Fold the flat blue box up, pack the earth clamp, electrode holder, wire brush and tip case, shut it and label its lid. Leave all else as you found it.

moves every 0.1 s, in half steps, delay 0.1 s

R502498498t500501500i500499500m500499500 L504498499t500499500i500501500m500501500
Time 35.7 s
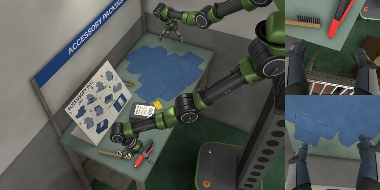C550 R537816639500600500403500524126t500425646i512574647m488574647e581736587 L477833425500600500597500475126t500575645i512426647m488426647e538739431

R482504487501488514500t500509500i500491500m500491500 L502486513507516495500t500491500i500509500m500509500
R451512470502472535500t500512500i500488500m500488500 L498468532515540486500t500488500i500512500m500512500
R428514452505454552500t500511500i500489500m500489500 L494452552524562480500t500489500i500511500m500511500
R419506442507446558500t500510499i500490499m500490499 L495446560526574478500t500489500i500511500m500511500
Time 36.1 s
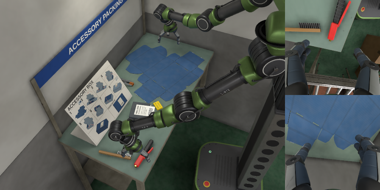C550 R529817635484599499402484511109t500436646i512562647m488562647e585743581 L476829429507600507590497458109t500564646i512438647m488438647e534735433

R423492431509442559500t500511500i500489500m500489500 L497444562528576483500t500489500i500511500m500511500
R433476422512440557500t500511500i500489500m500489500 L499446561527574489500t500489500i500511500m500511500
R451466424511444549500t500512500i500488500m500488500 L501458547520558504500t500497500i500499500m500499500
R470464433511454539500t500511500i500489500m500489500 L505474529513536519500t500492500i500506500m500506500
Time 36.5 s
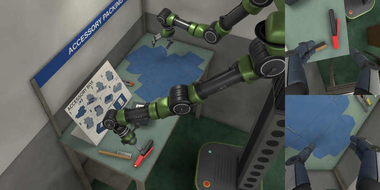C550 R516815623454589494414454477083t500449646i512549647m488549647e595754568 L475821440519597516564501423087t500553646i512448647m488448647e534735438

R482466444509464530500t500511500i500489500m500489500 L510488512506516532500t500497500i500504500m500504500
R485468448507468526500t500511500i500488500m500488500 L509492504505506538500t500496500i500504500m500504500
R486464443507466528500t500505500i500496500m500496500 L508496501506504546500t500497500i500502500m500502500
R486450422508454534500i500499500m500499500 L508496501507506558500t500485499i500510500m500510500
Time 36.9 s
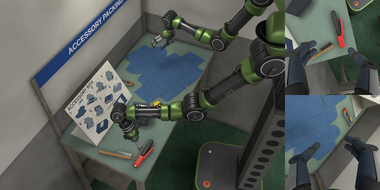C550 R513809613442580486431442457058t500462646i512537647m488537647e603759561 L475819442499598519556516419080t500548646i512451647m488451647e551750438

R488440402507440538500t500505499i500496499m500496499 L508490510507516562500t500498500i500502500m500502500
R489438394501430539500t500516497i500487498m500487498 L505472527504540545500t500503500
R484442399497428538500t500502500i500498500m500498500 L499456547498562524500
R471448413493428539500t500498501i500501501m500501501 L493450560489576506500
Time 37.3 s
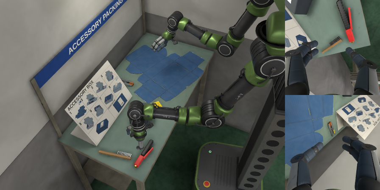C550 R510798595435566464466431436042t500471644i512530646m488530646e610763555 L475815446476594524532531411075t500546646i512454647m488454647e569759438

R458448419493428539500t500494501i500504501m500504501 L490450565482580499500
R456442410493426539500 L490448567478580496500
R466444410494436533500 L492448566477580494500
R483460436496458524500 L497448562475580491500
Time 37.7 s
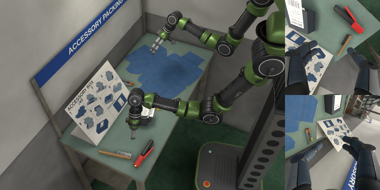C550 R503789580444550434510426434052t500465645i512534647m488534647e608762556 L473807458490597521487520403077t500547646i512454647m488454647e566757442

R496478467 L497446562472580489500
R502492490499494504500 L497446562470578486500
L494448564466576486500
L494452564464574483500
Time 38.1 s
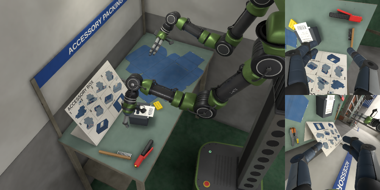C550 R503786575447547429520426436052t500465645i512534647m488534647e607761556 L473798468504600505444506417077t500548646i512454647m488454647e560754450

L494458556466564486500
L497472536479542490500
hold
hold
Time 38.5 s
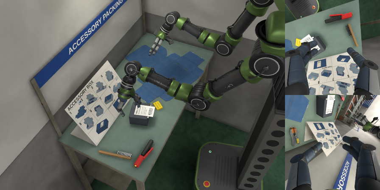C550 R502787576447547429519426436052t500465645i512534647m488534647e607761556 L472793475510599488423500436077t500548646i512454647m488454647e557750456

L503498496500500500500
hold
hold
hold
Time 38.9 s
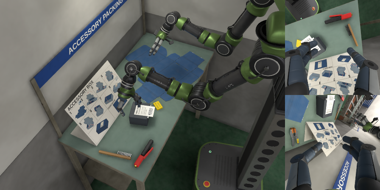C550 R503786575447547429519426436052t500465645i512534647m488534647e607761556 L472793475510599488423500437077t500548646i512454647m488454647e557750456

L502498498 B496495493
B487485480
B476474465
B468465454
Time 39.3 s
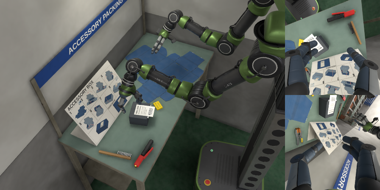C550 R512787585444548433515426435052t500465645i512534647m488534647e618762562 L476794487510599488419501441077t500548646i512454647m488454647e562750464

B463460447
B463460447
B467464452
B475472463
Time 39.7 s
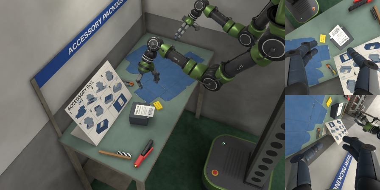C550 R554786618433546441506425434052t500465645i512534647m488534647e650761576 L502792526507599485411499454077t500548646i512454647m488454647e580750488

B485484477
hold
hold
hold
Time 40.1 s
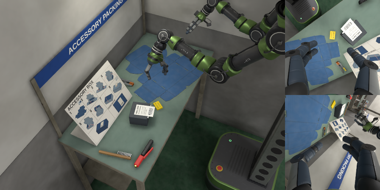C550 R562786622431547445503426433052t500465645i512534647m488534647e658761579 L507793533507599486410500457077t500548646i512454647m488454647e584750493

hold
hold
R516496503
hold
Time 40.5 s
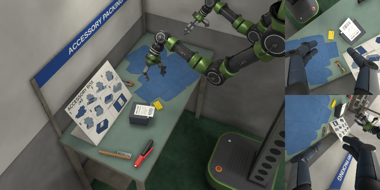C550 R562786623431547444503426433052t500465645i512534647m488534647e658761578 L507792533507599486409500458077t500548646i512454647m488454647e585750493

hold
hold
hold
hold
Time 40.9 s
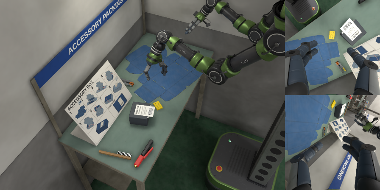C550 R561787623431547444503426433052t500465645i512534647m488534647e658761579 L507793533507599486409500457077t500548646i512454647m488454647e585750494

hold
hold
R504504499 L504502499
R502516498e497516504 L502516498e495514503
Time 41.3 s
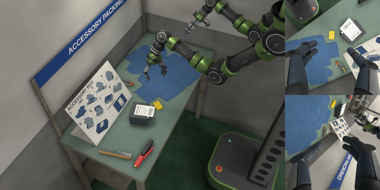C550 R562787623431547444503426433052t500465645i512534647m488534647e658761578 L507793533507599486409500457077t500548646i512454647m488454647e585750493

R498532498e495534503 L500534498e495532503
R498548498e497548504 L498550498e496548501
R498560498e498552502 L498560498e498552502
R502562498e500552500 L500562498e498552500
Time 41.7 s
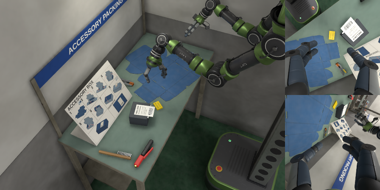C550 R561794623431547444503426433052t500465645i512534647m488534647e658768579 L507800533507599486409500457077t500548646i512454647m488454647e585757494

R503558496e500552500 L503556496e498550502
R503550496e498550502 L503550496e498550502
R503548496e497550504 L502548498e498550502
R502548498e497550504 L500548498e497550504
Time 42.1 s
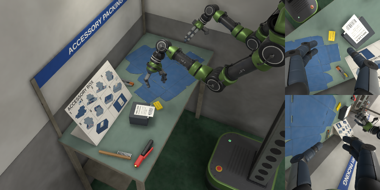C550 R562804623431547444503426433052t500465645i512534647m488534647e658777578 L507810533507599486410500457077t500548646i512454647m488454647e585766493

R500550498e497550504 L500550498e497550504
R500548498e497550504 L500548498e498550502
R500550498e497550504 L502550498e498550502
R502546498e497550504 L502548498e498550502
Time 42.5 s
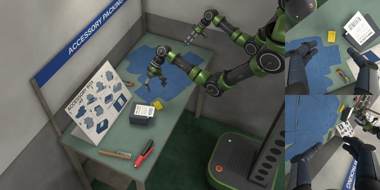C550 R561813623431547444503426433052t500465645i512534647m488534647e658786578 L507819533507599486409500457077t500548646i512454647m488454647e585775493

R502540498e497550504 L502540498e497548504
R502524498e497538504 L500526498e495536503
hold
R500502498
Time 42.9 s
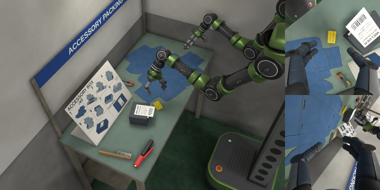C550 R562819623431547444503426433052t500465645i512534647m488534647e658794579 L507825533507599486409500458077t500548646i512454647m488454647e585782494

L503500496
hold
hold
hold
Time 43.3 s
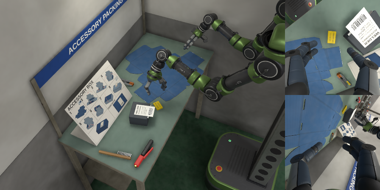C550 R562819623431547444503426433052t500465645i512534647m488534647e658794579 L507825533507599486409500457077t500548646i512454647m488454647e585782493

R507526497495500495500 L507538495
R511554496488500490500 L514570492
R511578496486500487500 L514568492
R509578496488500490500
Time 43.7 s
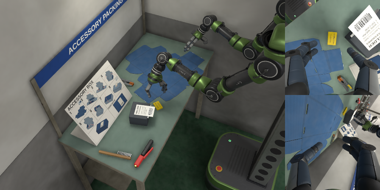C550 R563826622434547442500422437052t500465645i512534647m488534647e657793579 L508833533507599485410500457077t500548646i512454647m488454647e586784492

R505554497
R503526496 L502502498
R502506498500500498500
hold
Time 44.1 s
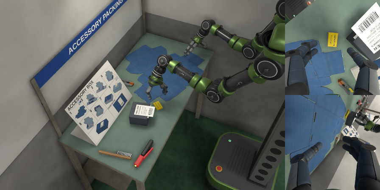C550 R563833622435547440498420440052t500465645i512534647m488534647e657793580 L509835533507599486410500457077t500548646i512454647m488454647e587784492

hold
hold
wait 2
R501498496 L501496496
hold
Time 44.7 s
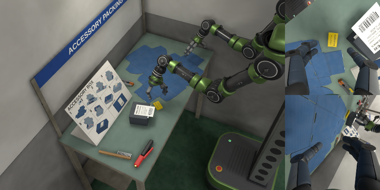C550 R563833622435547440497420440052t500465645i512534647m488534647e657793580 L509835533507599486409500457077t500548646i512454647m488454647e587784492

hold
hold
L500536498t500497500i500504500m500504500
L500572498t500496500
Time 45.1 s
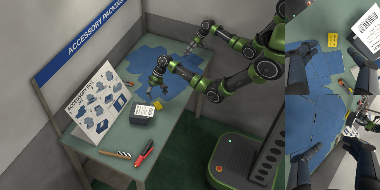C550 R563833622435547440497420440052t500465645i512534647m488534647e657793580 L508836532507599486409500457076t500547646i512454647m488454647e587784492

L500592498t500496500i500504500m500504500
L500586498t500496500i500505500m500505500
L500574498t500495500i500505500m500505500
L503564496i500505500m500505500
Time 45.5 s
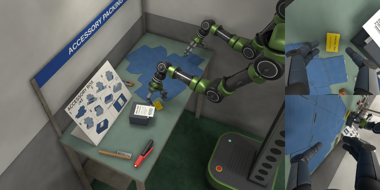C550 R563833622435547440497420440052t500465645i512534647m488534647e657793580 L508851532507599485409500457065t500542646i512460647m488460647e586783493

L503542496t500495500i500505500m500505500
Lt500495500i500505500m500505500
Lt500495500i500505500m500505500
R500498498 Lt500495500i500505500m500505500
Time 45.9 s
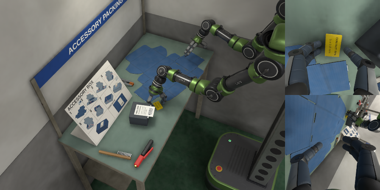C550 R564833622435547440497420440052t500465645i512534647m488534647e657793580 L509856532507599486409500458055t500536646i512465647m488463647e585783493

L500504498t500495500i500505500m500505500
Lt500494499i500506499
Lt500494499i500506499
Lt500495500i500505500
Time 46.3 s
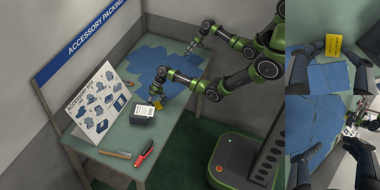C550 R563833622435547440497420440052t500465645i512534647m488534647e657793580 L509856532507599486409501458046t500530645i512471646m488463646e585783493

Lt500495500i500505500m500501500
Lt500496500i500504500
Lt500491497i500507498m500509499
Lt500480493i500516495m500518497
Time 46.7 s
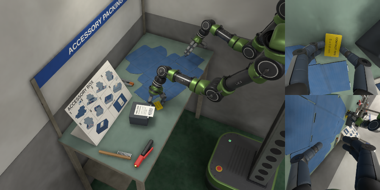C550 R563833622435547440497420440052t500465645i512534647m488534647e657793580 L508856532507599486409501458041t500526645i512473647m488463646e585783493

Lt500472488i500524492m500526495
Lt500475489i500526491m500520496
Lt500474489i500529490
L503498496
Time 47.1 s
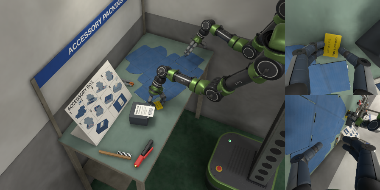C550 R563833622435547440497420440052t500465645i512534647m488534647e657793580 L508856532507599486409501458034t500523644i512473647m488471645e585783493

L501488496m500517496
L501472496
L500446498t500480493i500525492m500512498
L502424498t500483494i500523493m500510498
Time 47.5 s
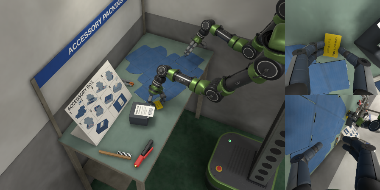C550 R563833622435547440497420440052t500465645i512534647m488534647e657793580 L508852532507599486410500457034t500523644i512473647m488471646e586784492

L502412498
L502412498
L502438498t500480493i500525492m500513497
Lt500477491i500527490m500515496
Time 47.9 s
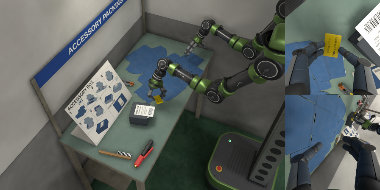C550 R563833622435547440497420440052t500465645i512534647m488534647e657793580 L508838532506599486409500458034t500523644i512473647m488471646e587784492

L500490498t500474489i500529489m500517495
hold
L500498498
Lm500517496
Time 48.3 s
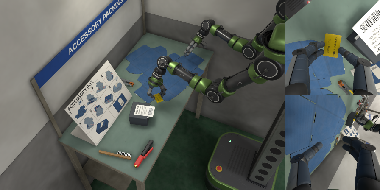C550 R563833622435547440497420440052t500465645i512534647m488534647e657793580 L508837532507599486409500457034t500523644i512473647m488471646e587784492

L513498476505502505500
L534496435512506512500
L554492396515508519500
L564490374513508519500
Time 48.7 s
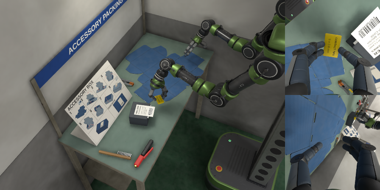C550 R563833622435547440497420440052t500465645i512534647m488534647e657793580 L512837524501600491409497460034t500523644i512473647m488471646e596791483

L555496368508504514500
L533508368501500506500
L496526377496496497500
L457544390490494490500
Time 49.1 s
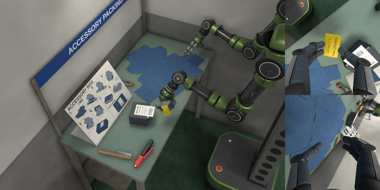C550 R564833622435547440497420440052t500465645i512534647m488534647e657793580 L519838502495600493408493461034t500523644i512473647m488471646e611797468

L439562411486494485500
L444576439487496483500
L464576463490498486500
L485566481496500491500
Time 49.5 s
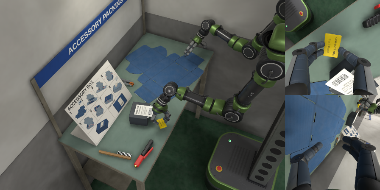C550 R563833622435548440497420440052t500465645i512534647m488534647e657793580 L510850489505599487409499458034t500523644i512473647m488471646e603795469

L496546491
L502526498
L502508500t500480493i500526491m500512497
Lt500483495i500523492m500510498
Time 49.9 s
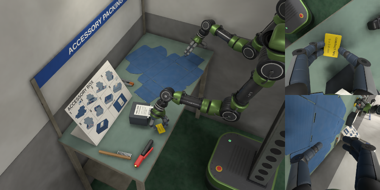C550 R563833622435547440497420440052t500465645i512534647m488534647e657793580 L510856488507599486409500459034t500523644i512473646m488471646e601795470

hold
Lt500481494i500524492m500511498
Lt500484495i500519494m500509498
Lt500495499i500507499m500503500
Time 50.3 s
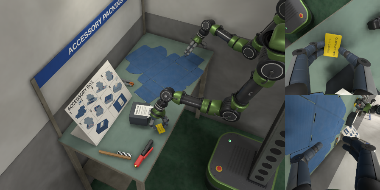C550 R563833622435547440497420440052t500465645i512534647m488534647e657793580 L510856488507599486409500459034t500524644i512473646m488471646e601795470

Lt500501500i500499500m500499500
Lt500502500i500498500m500498500
Lt500503500i500497500m500496500
Lt500503499i500496500m500495500
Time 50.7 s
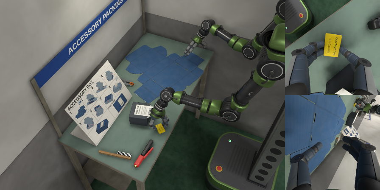C550 R563833622435547440497420440052t500465645i512534647m488534647e657793580 L509856489507599486409500459039t500527645i512471647m488470646e601795470

Lt500511500i500492500m500488501
Lm500487501
Lm500487501
Lm500489501
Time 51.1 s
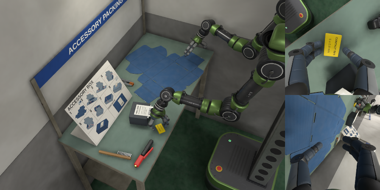C550 R563833622435547440497420440052t500465645i512534647m488534647e657793580 L509856489507599486409500459057t500537645i512464647m488461646e601795470

L502494498
L508462501
L516426503502498502500m500497500
L529414509517488515500m500506500
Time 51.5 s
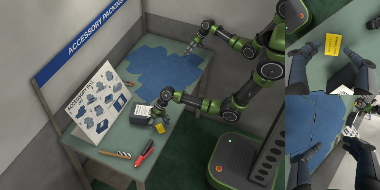C550 R563833622435547440497420440052t500465645i512534647m488534647e657793580 L510850489506599486409500459062t500538645i512463647m488454647e602795469

L544426516538474527500m500509500
L563450534555464531500
L576468551566460529500
L586482565571458521500
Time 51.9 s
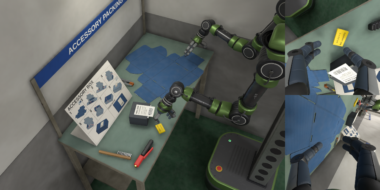C550 R563833622435547440497420440052t500465645i512534647m488534647e657793580 L519840495490599513418499443058t500538645i512463647m488462647e617798463

L588488573573458514500
L591490578574458506500
L595494581575456500500
L598500583575456492500
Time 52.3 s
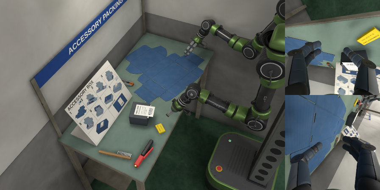C550 R563833622435547440497420440052t500465645i512534647m488534647e657793580 L534838510475584549435522428058t500538645i512463647m488462647e635798454

L600508588574456483500
L601520590570456474500
L601530592567456466500
L601542592563456459500
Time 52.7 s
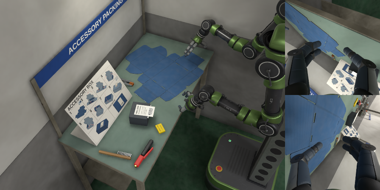C550 R563833622435547440497420440052t500465645i512534647m488534647e657793580 L551840526467561572459559431058t500538645i512463647m488462647e644795444

L603550592559456454500
L604554595554456449500
L600558594549456446500
L576574585538462448500
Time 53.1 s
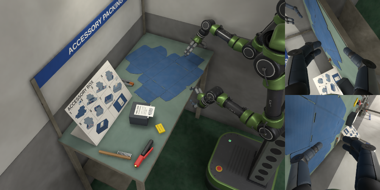C550 R563833622435547440497420440052t500465645i512534647m488534647e657793580 L568849543460545580497586450058t500538645i512463647m488462647e640795438

L545588574526468458500
L522570547513480472500
L508538524
hold
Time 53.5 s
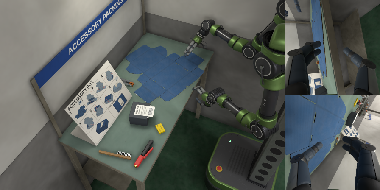C550 R563833622435548440497420440052t500465645i512534647m488534647e657793580 L573861553457544579520590462058t500538645i512463647m488462647e634796443

hold
hold
hold
L474500528
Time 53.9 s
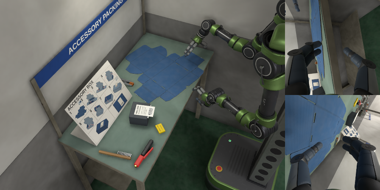C550 R563833622435547440497420440052t500465645i512534647m488534647e657793580 L573861553457544579521590461058t500538645i512463647m488462647e634796443

L451502558
L430502581
L428504582
L441512564
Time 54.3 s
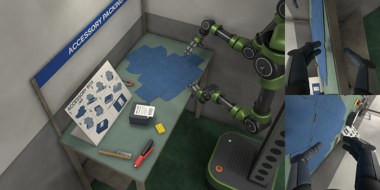C550 R563833622435547440497420440052t500465645i512534647m488534647e657793580 L563862564457544579521590462058t500538645i512463647m488462647e627798456

L459520545
L480530523
L490534510t500500501
L495524503
